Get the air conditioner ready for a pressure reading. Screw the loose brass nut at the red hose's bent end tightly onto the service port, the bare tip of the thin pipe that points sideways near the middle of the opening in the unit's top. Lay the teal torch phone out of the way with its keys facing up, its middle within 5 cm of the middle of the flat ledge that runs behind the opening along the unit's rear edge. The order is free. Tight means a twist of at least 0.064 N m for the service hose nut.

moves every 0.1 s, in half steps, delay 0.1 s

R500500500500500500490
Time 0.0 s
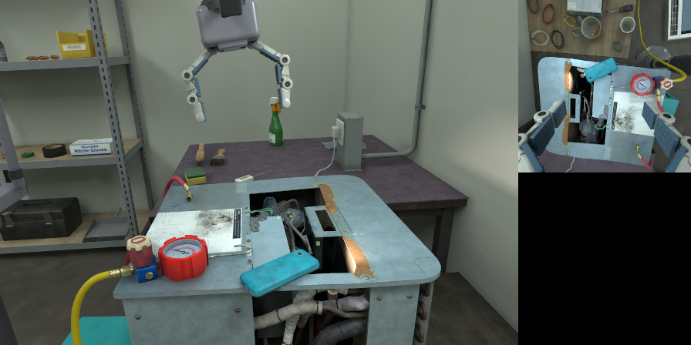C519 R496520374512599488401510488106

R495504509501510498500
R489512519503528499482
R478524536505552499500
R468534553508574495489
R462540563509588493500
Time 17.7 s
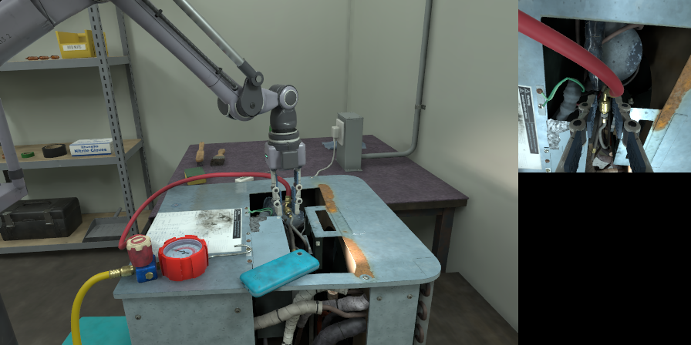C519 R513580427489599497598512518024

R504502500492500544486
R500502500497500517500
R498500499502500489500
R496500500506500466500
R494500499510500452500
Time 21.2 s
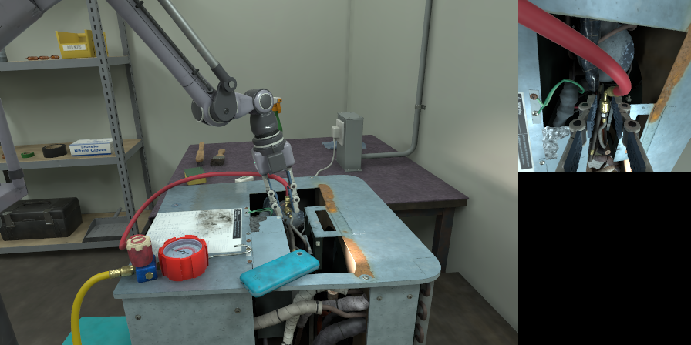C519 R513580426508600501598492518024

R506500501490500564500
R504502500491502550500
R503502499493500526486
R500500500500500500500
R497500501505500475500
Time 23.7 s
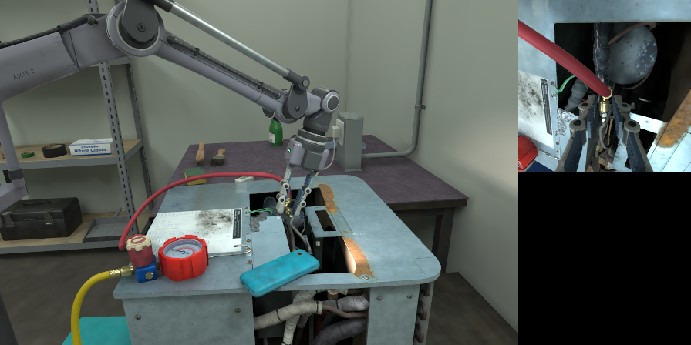C519 R514580426464593493592536517019

R496500500506500466500
R494500499510500452500
R494502499511500443500
R494502499512500437500
R494504499513500440500
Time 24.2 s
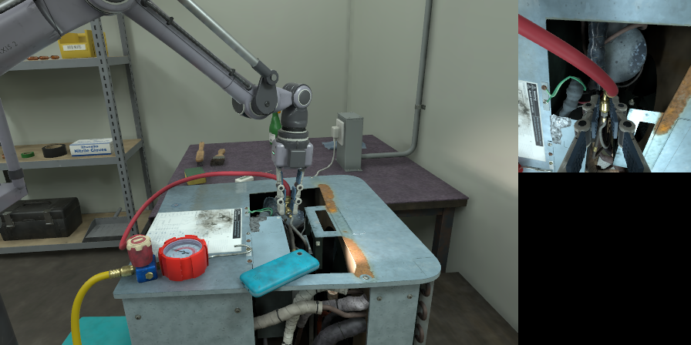C519 R513580426503600500598497518015

R494504499511500446500
R497502498507500457500
R497502498504500470510
R500502500499500497509
R502500501495500525500
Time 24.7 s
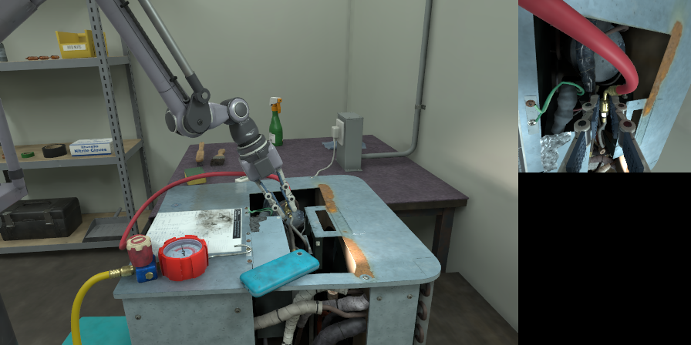C519 R511580426543590508588456517024

R507500500492502549500
R508500502488502567500
R508498502486500571500
R508498502487500569500
R506500501489500561500
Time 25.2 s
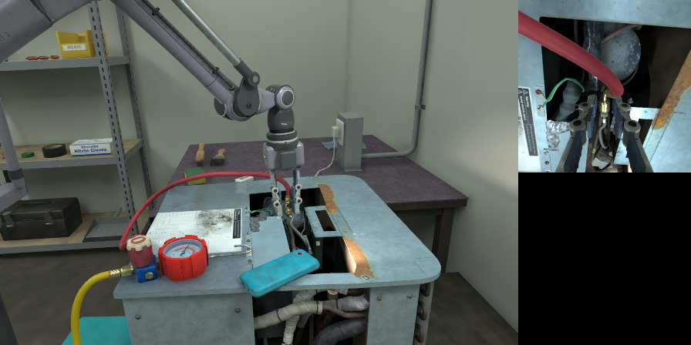C519 R513580426491600498598509518024

R504502500492500549486
R503502499496500523500
R498500499501500494500
R497500501506500471500
R496500500509500454500
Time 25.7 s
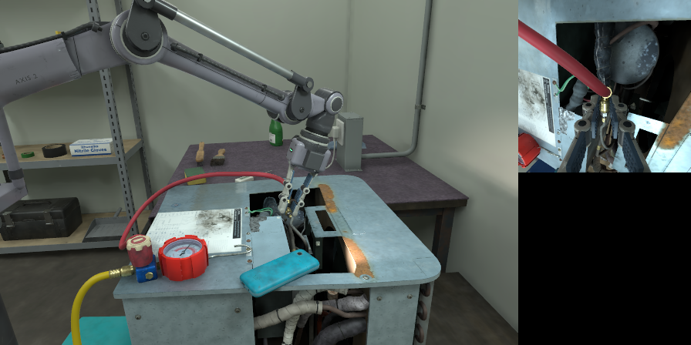C519 R514580426470595495594530517014

R494502499511500443500
R494502499511500439500
R494504499510500441500
R494504499511500443500
R495502497509500454500
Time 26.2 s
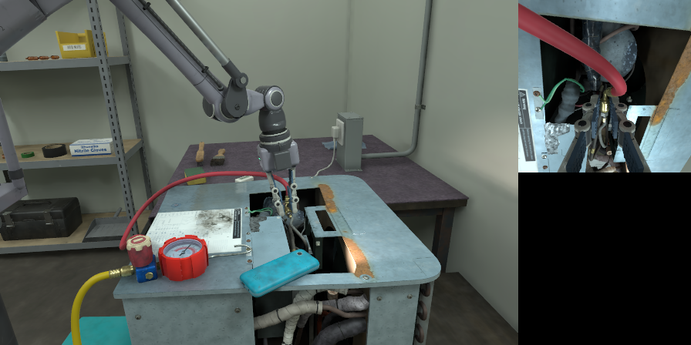C519 R512580426524597504595475518014

R497502498507500469510
R498502499502500492509
R503500499496500519500
R506500501489500545500
R508500502487500564500
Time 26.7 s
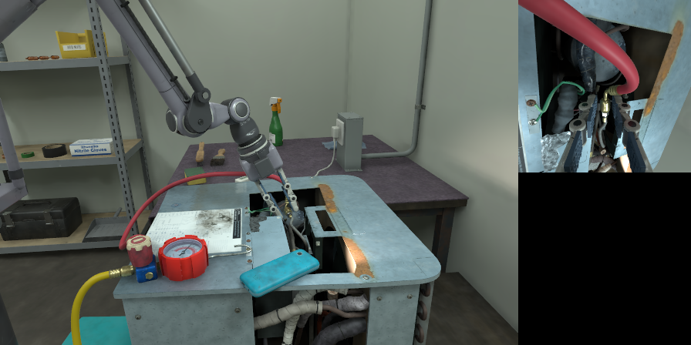C519 R512580426533594506593466517024

R508500502487500572500
R508500502487500569500
R506498501488500563500
R504500500491500550500
R503502499494500529487
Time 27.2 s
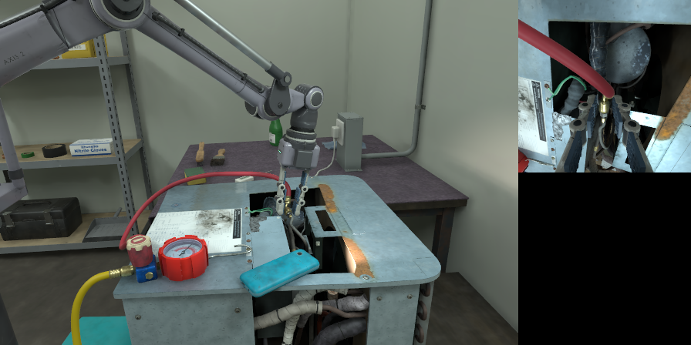C519 R514580426472596495594529518024

R500502500500500500500
R498500499504500474500
R497500498508500456500
R494500499511500446500
R492502498513500440500
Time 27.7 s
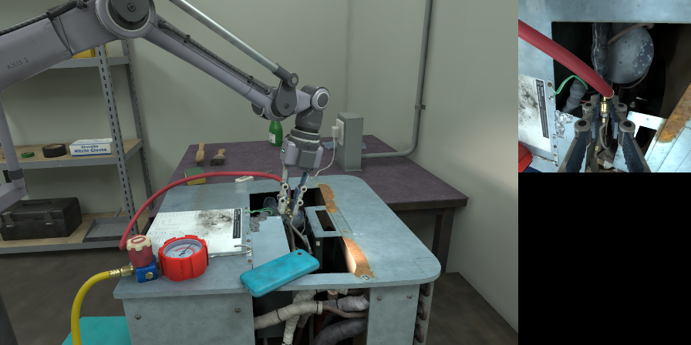C519 R513580426487599498597513518015

R493502496511500439500
R495504497510500445500
R495502497509502454500
R497502498506502466500
R498502499503500479500
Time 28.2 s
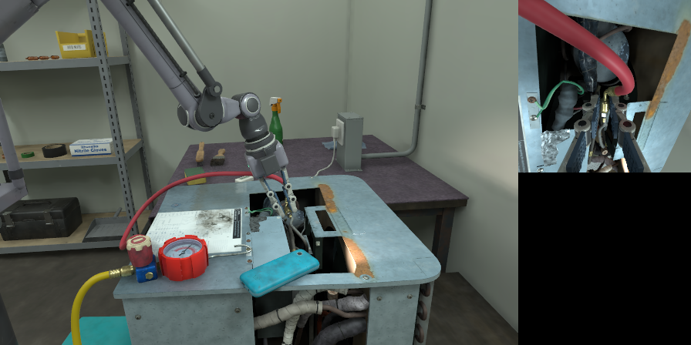C519 R512580426539592508590460516015

R499502497501500491500
hold
R501500498
hold
R501500498498500508510
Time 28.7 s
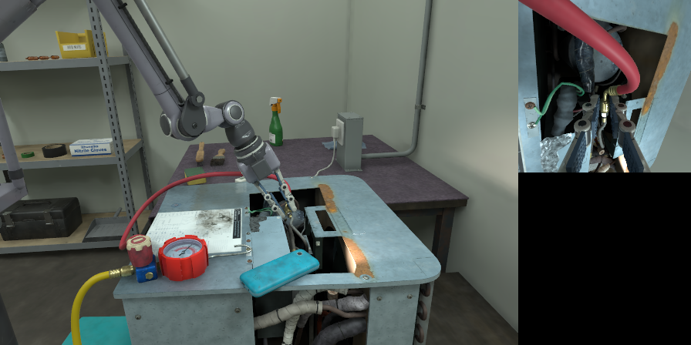C519 R511580426545589509588455516014

R503500499494500522509
R504500500491500542500
R508500502487500560500
R508500502487500569500
R507500504487500572500
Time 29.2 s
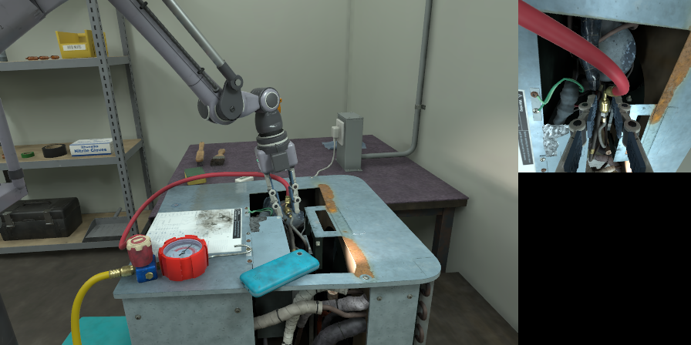C519 R513580426503600500598497518024

R508500502489500566500
R506500501490500552500
R503500499492500533487
R498500499499500506500
R497502501505500480500
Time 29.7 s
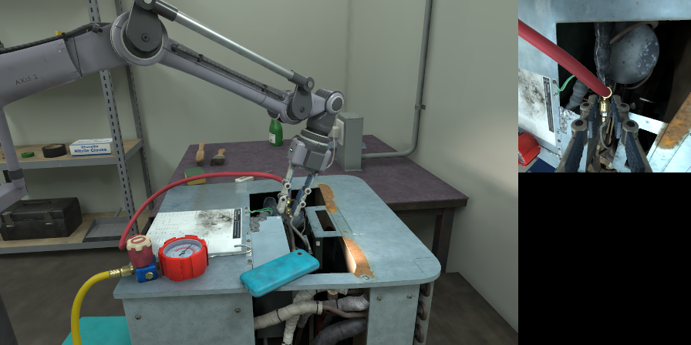C519 R514580426466594494592535517015

R496502500508500460500
R494502499510500448500
R494502499512500442500
R494504499511500439500
R494504499510500441500
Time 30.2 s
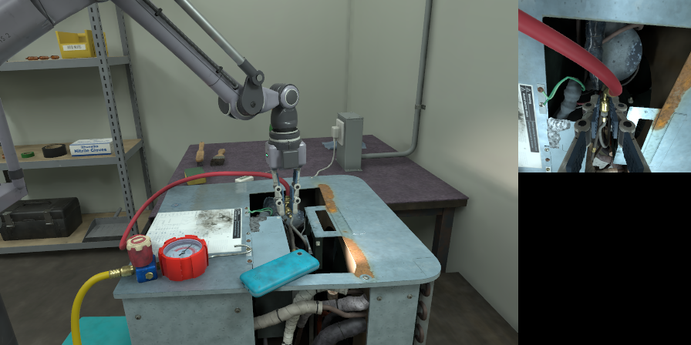C519 R512580426514599503597486518015

R494504499509500450500
R497502498508500463500
R498502499505500480510
R501502498499500506509
R504500500492500533500
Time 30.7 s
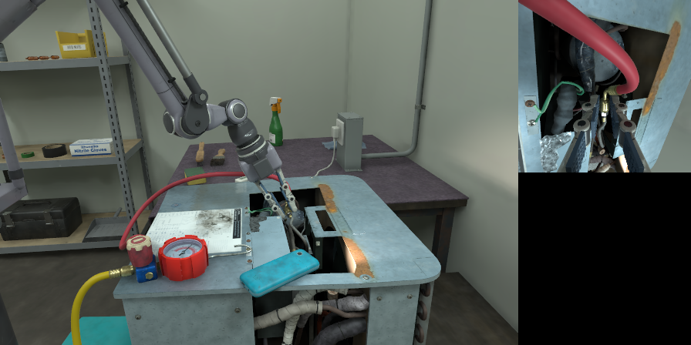C519 R512581426539592507590460517025

R508500502488502558500
R508500502486502571500
R508498502487500572500
R506498501488500567500
R506500501490500555500
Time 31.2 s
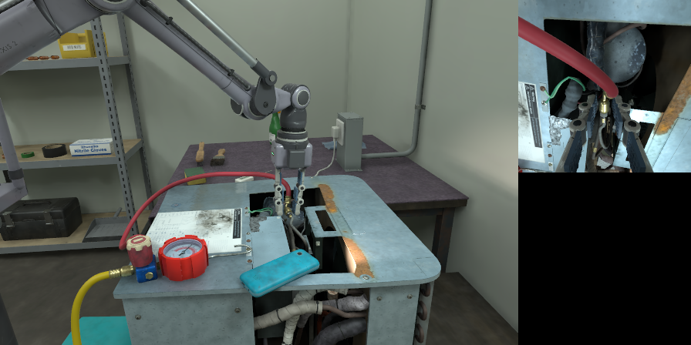C519 R514580426480598496596520517024

R503502502494500538486
R500502500497500512500
R498500499502500485500
R497500498506500462500
R495500497509500450500
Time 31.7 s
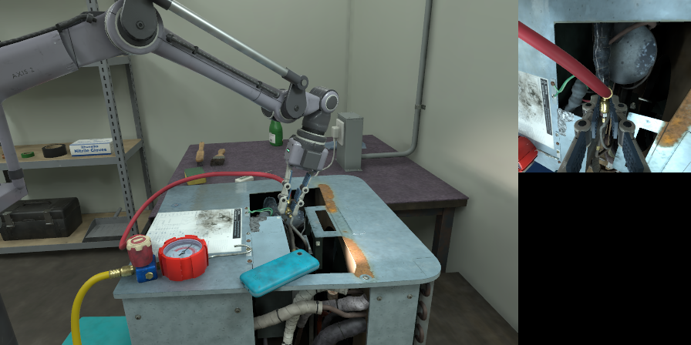C519 R513580426478597496596523518014

R495502497512500442500
R493502496511500439500
R495504497509500442500
R495504497509500447500
R498502496508500460500
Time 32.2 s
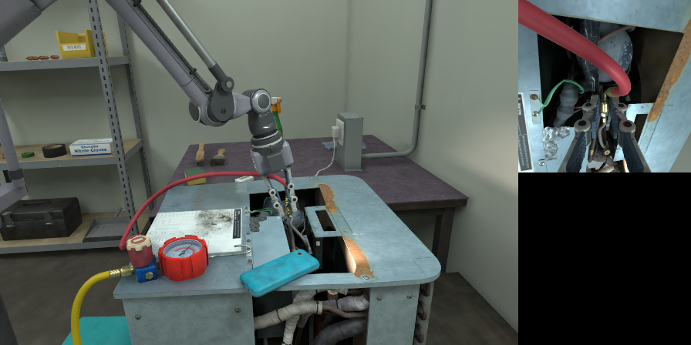C519 R512580426533594506593466517014

R498502496504500477510
R501500498499500502509
R504500498494502529500
R506502501489502554500
R508500502485500568500
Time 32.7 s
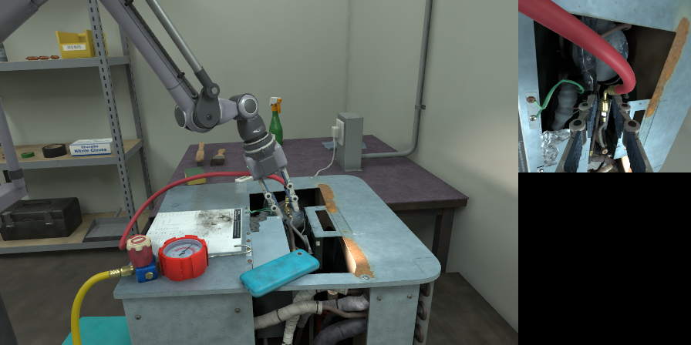C519 R512580426522597504596477517024

R508500502486498571500
R508500502488500570500
R508500502490500559500
R504500500492500544487
R500502500497500517500
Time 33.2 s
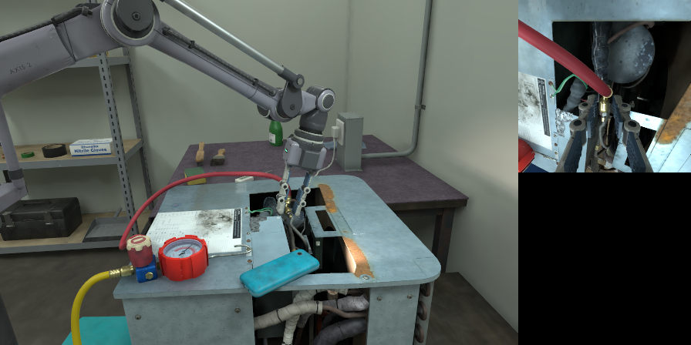C519 R514580426465594494592535517023

R497502501502500489500
R496500500506500466500
R496500500510500452500
R494502499511500443500
R494502499512500437500
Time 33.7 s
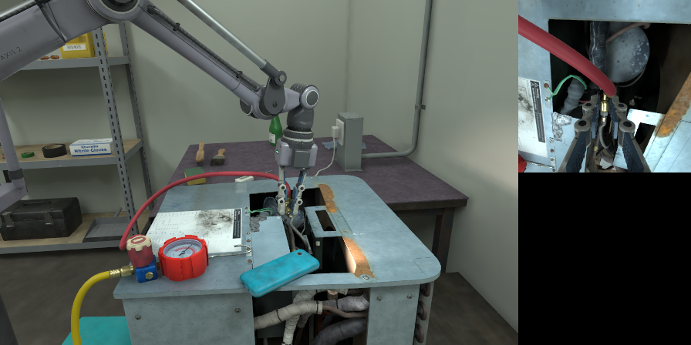C519 R513580426497600500598503518015

R494504499510500441500
R494504499510500445500
R496504500509500458500
R498502499506500471500
R498502499503500483500
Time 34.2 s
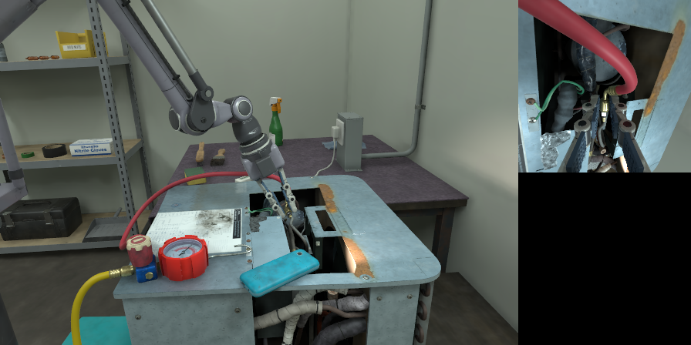C519 R511580426543590508589457517015

hold
hold
R503500499497500517510
R504500500493500535509
R506502501489500554500
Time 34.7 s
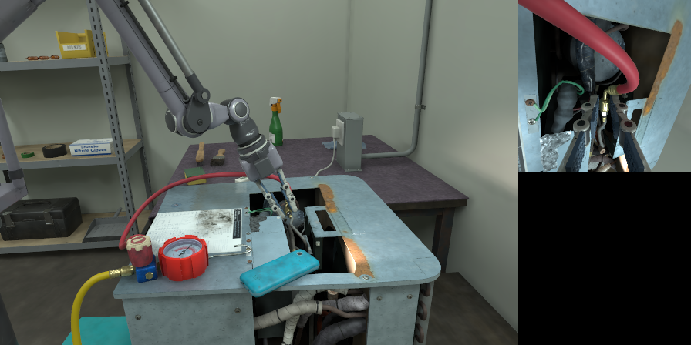C519 R512580426533594506593466517025

R508500502486500566500
R508498502487500572500
R508498502488502570500
R506500501488500558500
R504502500490500543486
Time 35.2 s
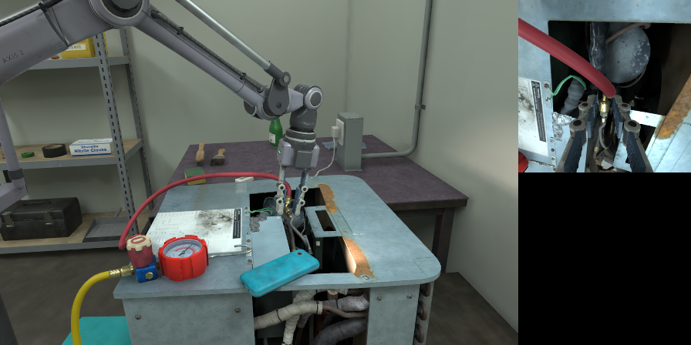C519 R514580426473596495594528517024

R500502500497500517500
R498500499502500489500
R497500498506500466500
R494500499510500452500
R494502499511500443500
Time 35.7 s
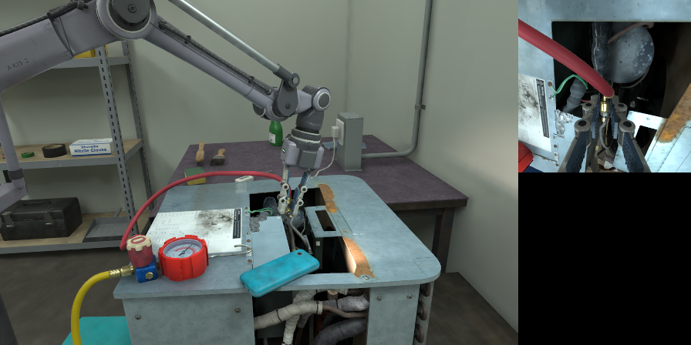C519 R513580426486599498597515518014

R494502499511500439500
R495504497510500441500
R495504497510500445500
R497502498509500458500
R497502498506500471510
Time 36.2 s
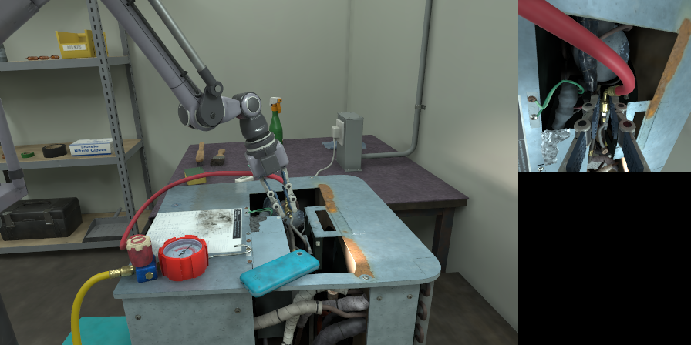C519 R512580426538592507591461517014

R501502498500500496509
R503500499495500525500
R506500501491500550500
R508500502488500567500
R508500502485500572500
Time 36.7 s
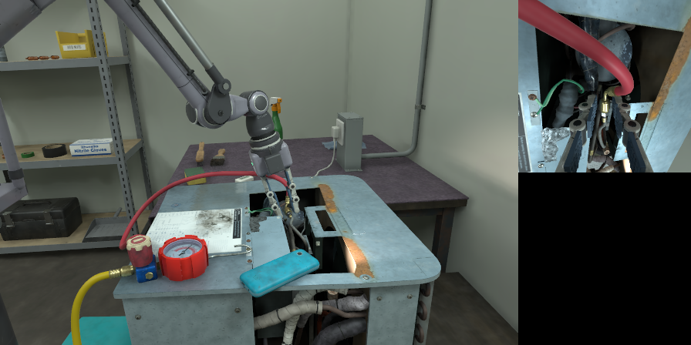C519 R513581426512599502598488518024

R508498502486500571500
R506498501489500561500
R504500500490500548487
hold
R498502499501500494500
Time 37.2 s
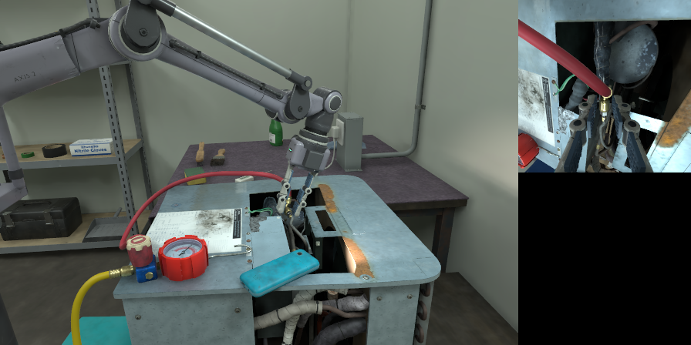C519 R514580426464593493592536517015

R496502500507500469500
R496502500509500454500
R494502499510500445500
R494502499513500440500
R494504499513500440500
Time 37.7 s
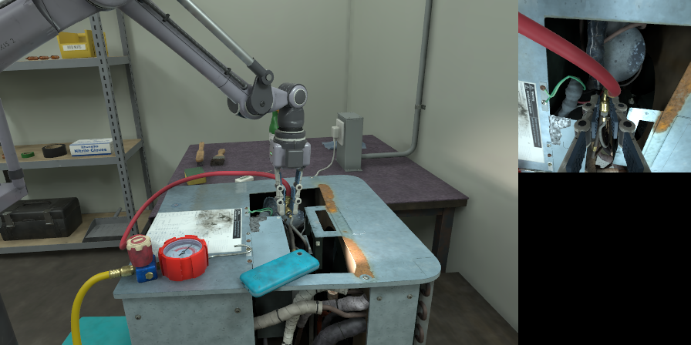C519 R513580426507600501598493518015

R494504499511500443500
R495504497509500454500
R497502498506500466500
R498502499504500481500
hold
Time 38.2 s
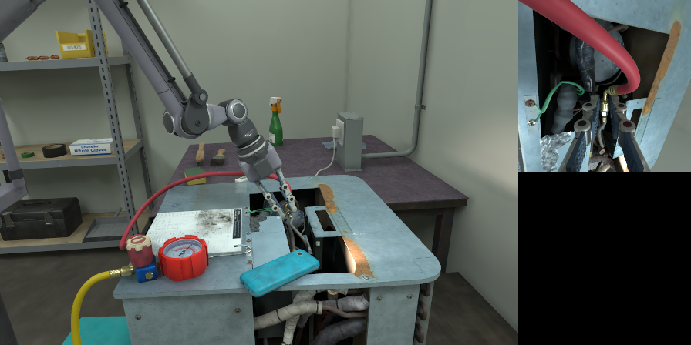C519 R511580426545589509588455516015

hold
R503502499495502516510
R504502500492502533509
R506502501491500550500
R506500501488500563500
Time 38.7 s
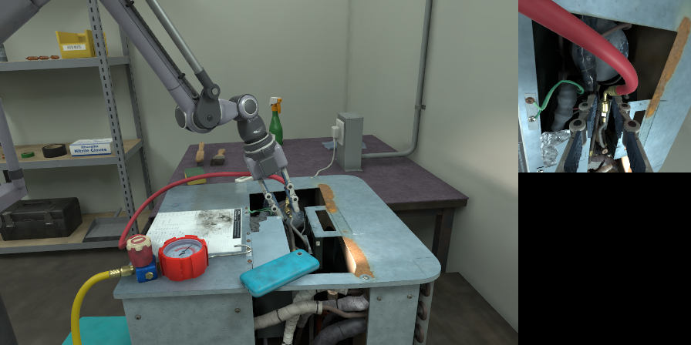C519 R512581426524597504595476517024

R508498502486500571500
R508498502487500569500
R506500501490500555500
R503500499494500538487
R500500500497500512500
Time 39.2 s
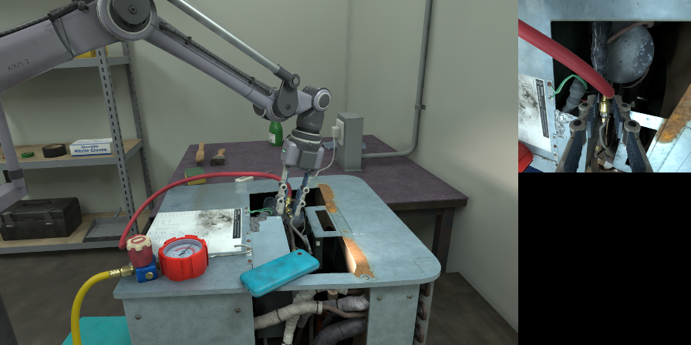C519 R514580426469595494593531517023

R498502499503500488500
R496502500507500469500
R496502500509500458500
R494502499509500450500
R494502499510500448500
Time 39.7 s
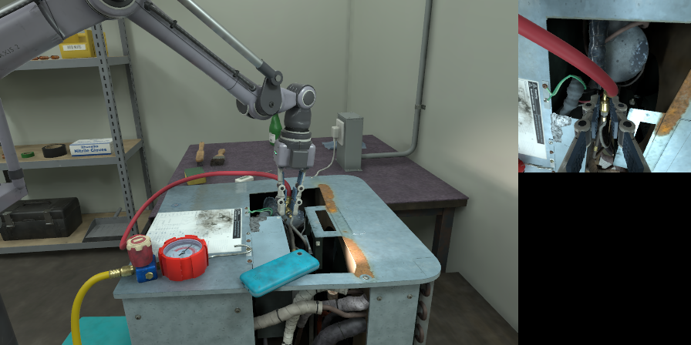C519 R513580426498600500598502518015

R496502500509500450500
R496502500508500456500
R496500500506500466500
R498500499504500477500
R498500499503500488500
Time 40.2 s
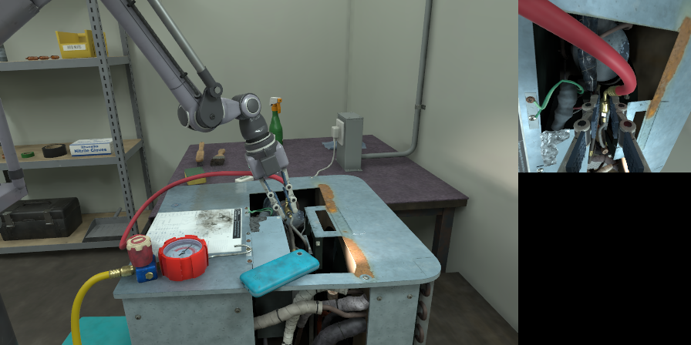C519 R512581426535593506592464517015

hold
hold
R500498500500500500510
R500498500500500500509
hold
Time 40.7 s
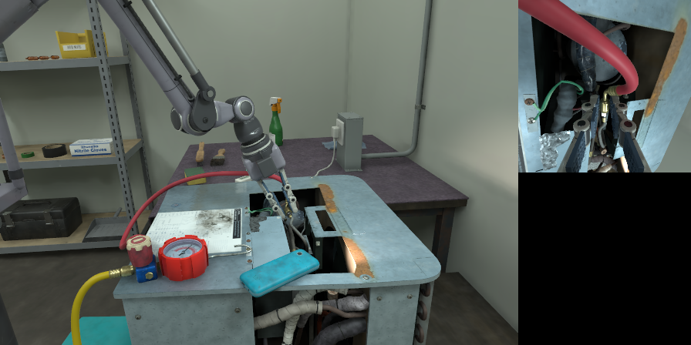C519 R512580426537593507591462517025

hold
R498498499500500500505
R494490499
R490478497500498500515
R487456487497488501500
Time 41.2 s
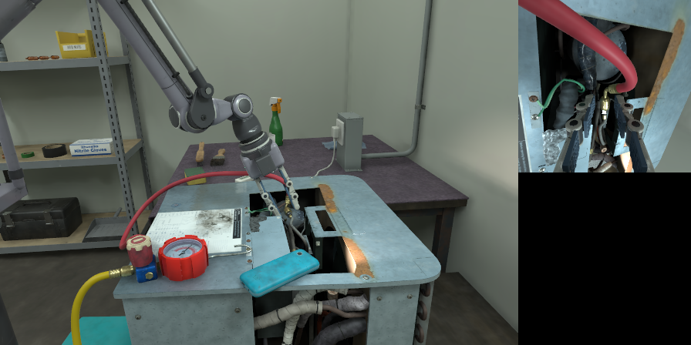C519 R511578425537593507591462517040

R481438473493476500508
R481436449486460501500
R483442431479444499507
R482456421477434500500
R480470416477428500506
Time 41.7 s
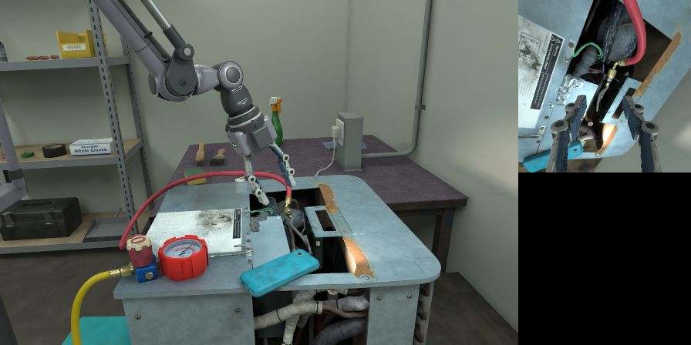C519 R505562411534594508575468558055

R481482414478426501500
R480488413479426499506
R479494410478426498500
R480500409478424498504
R480502409480424498500
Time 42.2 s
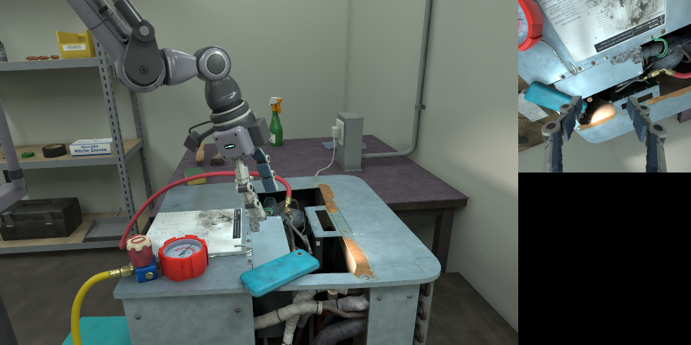C519 R500559386528596511517484597072

R479506406482424499503
R478512408482426499500
R479516410483428497500
R484514430487444499500
R489510452491462499500
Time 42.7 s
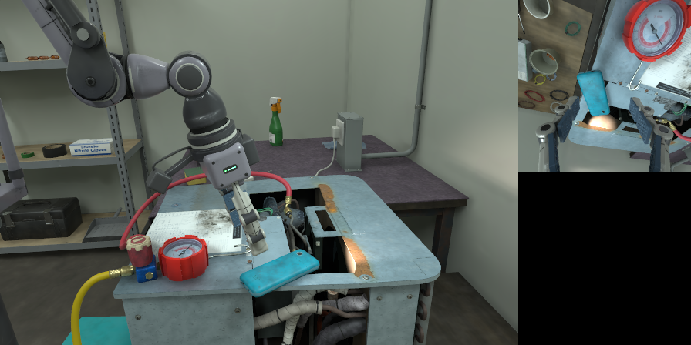C519 R494562362522597513454498589075

R496506476496480500500
hold
R500500500
hold
R502502501500500500494
R504512500
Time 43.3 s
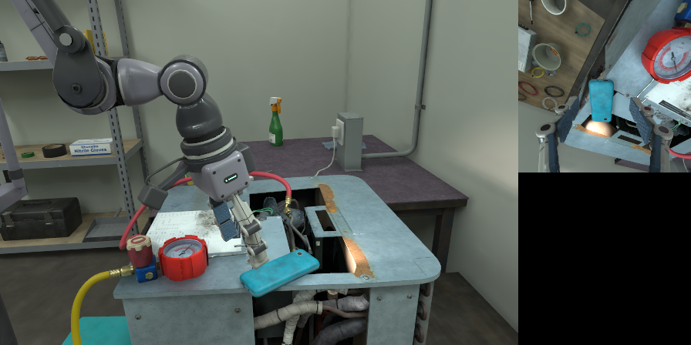C519 R493563359521597513446500584075

R507524500500498500493
R512538500
R513548501
R511544502
R508534502
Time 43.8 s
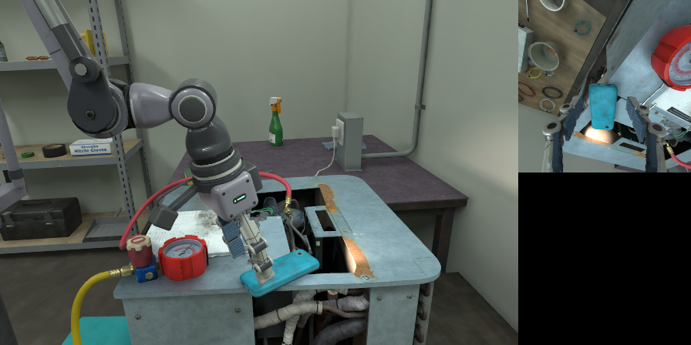C519 R496572359521597514445500584067

R505522503499498502500
R503514502
hold
hold
R500500500500500500480
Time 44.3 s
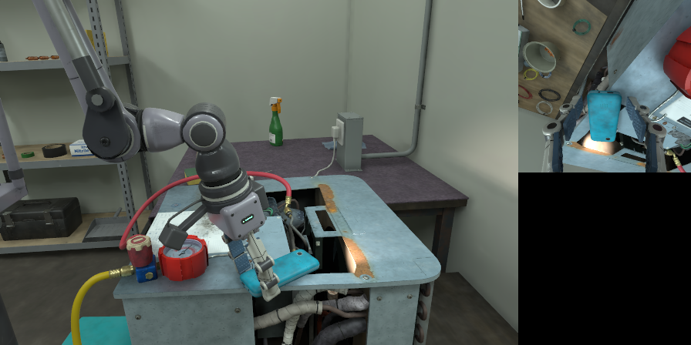C519 R497577360520597513445500583067

hold
hold
hold
hold
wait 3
R500486500
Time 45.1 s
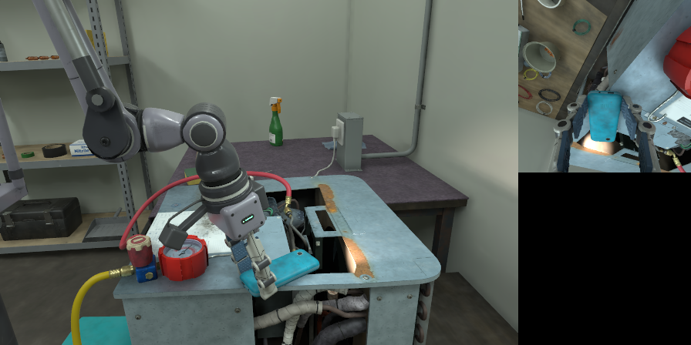C519 R497577360520597514445500583050

R501468503501502498500
R505452508504506500500
R515444518511512502500
R530452539524524503500
R546466560536538505500
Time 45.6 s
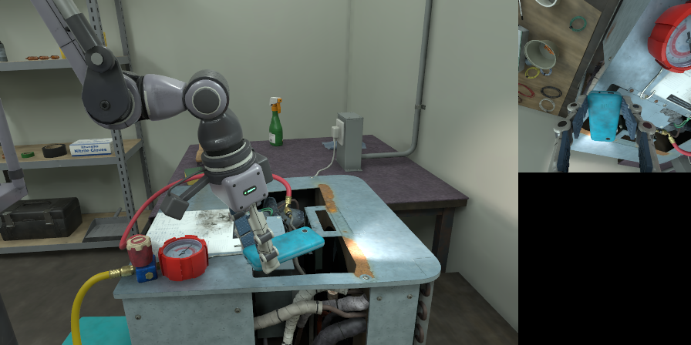C519 R500565365520596520454491588050

R552478569544548512500
R552484569546552516500
R548486564547550519500
R549488562549550523500
R547484561547546526500
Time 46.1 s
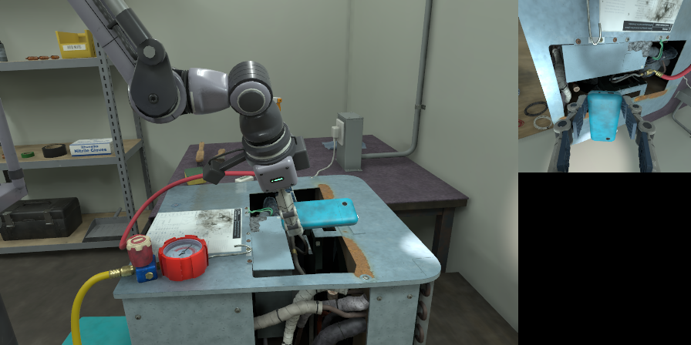C519 R515560382522584550502449586050

R550478565547544531500
R551474566548542533500
R551470566548540536500
R550468568548538540500
R549472567547534542500
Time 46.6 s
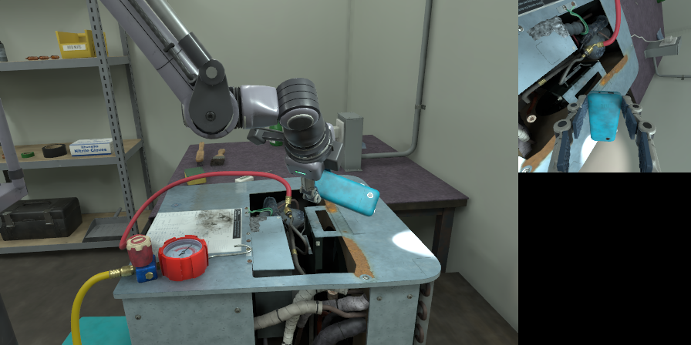C519 R529553401522563575551427546050

R550478565546530544500
R549484562546526548500
R546488563546524551500
R546490563546522551500
R547494561545518550500
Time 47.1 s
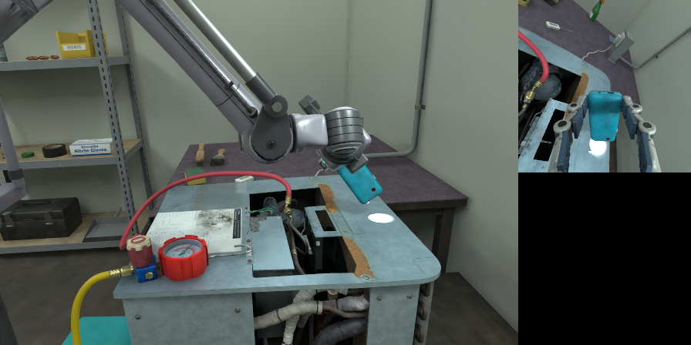C519 R542548418520535592587450500050

R547500561542516551500
R545510562538512549500
R542518558534506544500
R534518544526504534500
R522514529519504523500
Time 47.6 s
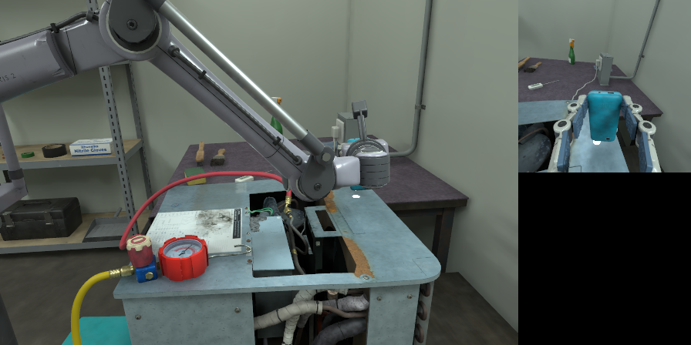C519 R554551433518510598598494482050

R511508516509502512500
hold
hold
hold
R501504498
R499508497
